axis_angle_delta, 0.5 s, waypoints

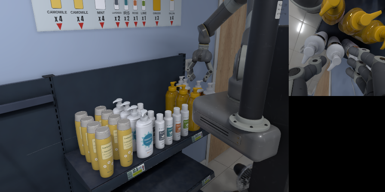R 613 -232 281, 8 4 -100, 77 64 9, 51, tips 0 -38 176, 30 36 178, 0 36 178, -30 36 178. Base. Camera -368 568 601, 86 -38 -33, -41 -91 -3

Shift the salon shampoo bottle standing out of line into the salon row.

position: 1.5 0.9 1.4; rotation: 0.01 0.01 -1.00 42.9; gripper: 5.1; thumb: 0.0 0.0 0.0; index: 0.0 0.0 0.0; middle: 0.0 0.0 0.0; ring: 0.0 0.0 0.0
